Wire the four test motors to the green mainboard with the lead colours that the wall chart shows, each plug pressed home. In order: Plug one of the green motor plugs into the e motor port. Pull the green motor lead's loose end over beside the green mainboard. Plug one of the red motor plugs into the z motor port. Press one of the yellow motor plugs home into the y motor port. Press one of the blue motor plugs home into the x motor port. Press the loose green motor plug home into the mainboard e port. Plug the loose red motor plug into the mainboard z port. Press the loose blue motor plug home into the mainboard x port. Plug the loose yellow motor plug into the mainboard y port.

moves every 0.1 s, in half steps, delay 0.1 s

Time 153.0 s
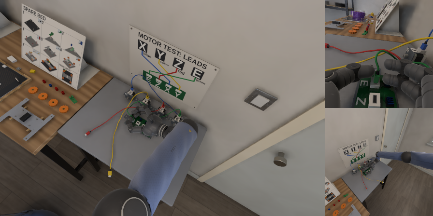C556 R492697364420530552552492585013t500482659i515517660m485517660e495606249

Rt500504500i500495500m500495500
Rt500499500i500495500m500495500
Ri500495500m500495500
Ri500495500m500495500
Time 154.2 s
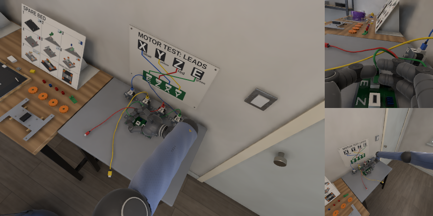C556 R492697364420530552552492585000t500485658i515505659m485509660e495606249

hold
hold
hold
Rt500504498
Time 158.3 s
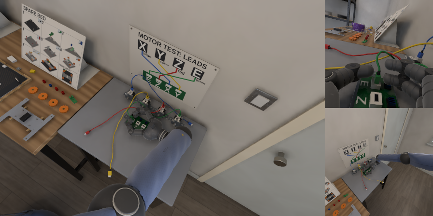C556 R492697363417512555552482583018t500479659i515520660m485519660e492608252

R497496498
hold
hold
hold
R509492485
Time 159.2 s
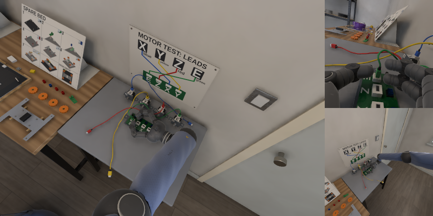C556 R498694357418517555551479583018t500479658i515520660m485519660e501604240

R493470470500500481500
R482476480500504484500m500504500
R485476482500506484500
R487478483500506484500
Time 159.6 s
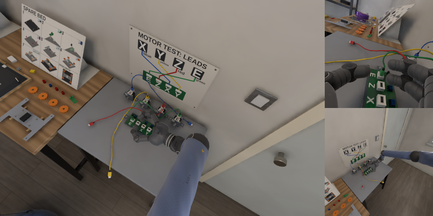C556 R499689351422529556549472583030t500473658i515525660m485526660e507609218

R488476486500506484500
R489478484502506485500
R487478483502504485500
R487478483500504484500m500499500e501506449
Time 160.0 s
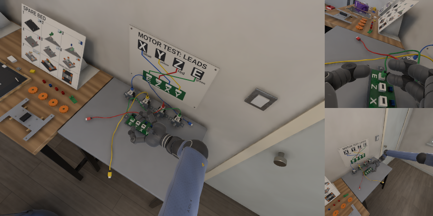C556 R497685347428537559548466581030t500473658i515525660m485527660e509610202

R481478486502510482500
R469480486502518482500
R463478484502524482500
R460476485503524483500
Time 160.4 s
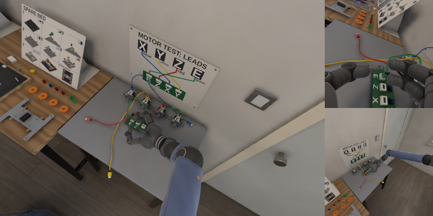C556 R494682345437545563549460577030t500473658i515525660m485526660e508613189

R460478485504524482500
R453482488502530482500
R446486488499538486500
R438488490500546488500
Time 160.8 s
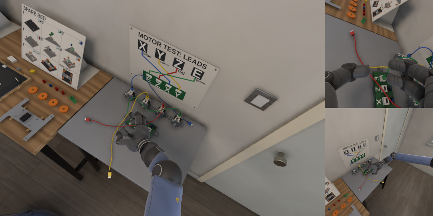C556 R484678342460552575559452565030t500473658i515526660m485526660e504616168

R435488491499552490500
R430492492495558497500
R428498496492564502500
R426504499488568509500
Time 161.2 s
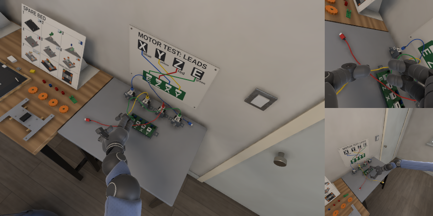C556 R472677340493556583577451540030t500473658i515526660m485526660e492629160

R429508501484570514500
R434512504482566517500
R441516504479558520500e407584572
R447514505479552520500e407576579
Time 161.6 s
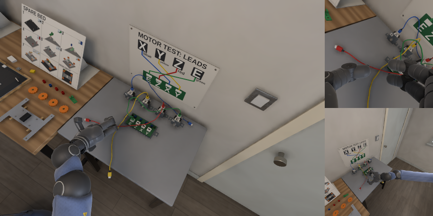C556 R461679340521564574592461509030t500473658i515526660m485526660e477645166

R458512507481544519500e390578576
R465514507481538519500e374578568
R473512507482534517500e370568568
R473512507482532517500
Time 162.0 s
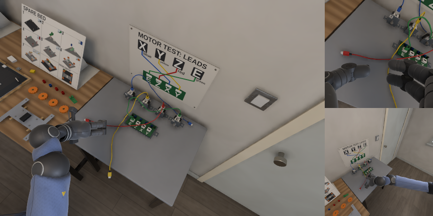C556 R453682341531579553595476480030t500473658i515526660m485526660e447664183

R473516507481532519500
R471520508479532522500e398530576
R473522509478532524500e417518578
R475526510475536529500e427510589
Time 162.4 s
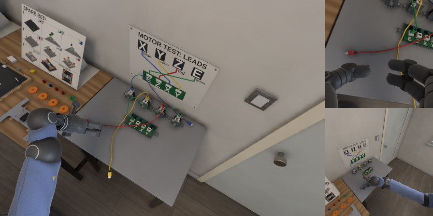C556 R449686341529588537592485463030t500473658i515526660m485526660e429670193

R477532511469544535500e423504607
R477534511467544539500
R482532510469536535500
R489528507477526526500
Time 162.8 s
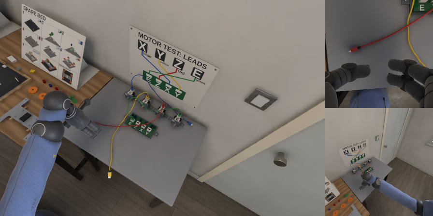C556 R444694342510599509578498437030t500473658i515526660m485526660e407671217

R492526505486516515500
R495520501
hold
hold
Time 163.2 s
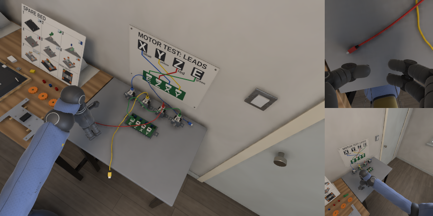C556 R442699342500600499571500430030t500473658i515526660m485526660e405670222

R497498501500500500500
hold
hold
hold
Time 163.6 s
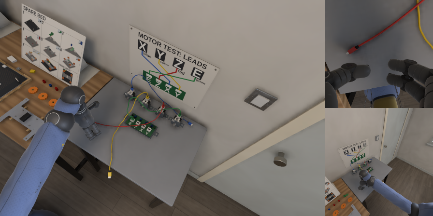C556 R442699342500600499571500430030t500473658i515526660m485526660e405670222

hold
R500498500
R502498501
hold
hold
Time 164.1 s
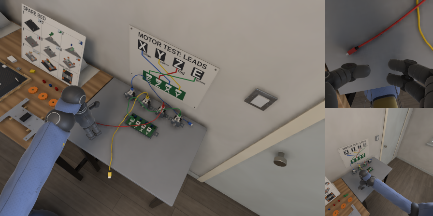C556 R443699343500600499571500430030t500473658i515526660m485526660e405670223

hold
R493496503500512500500
R490496508500524500500
R487494513501538498500
R483496516501550498500
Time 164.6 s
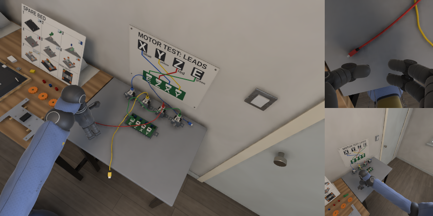C556 R442699343500600499565500424030t500473658i515526660m485526660e406670223

R482498517500558500500
R481500519500562500500
R481502519500562500500
R480506518500562500500
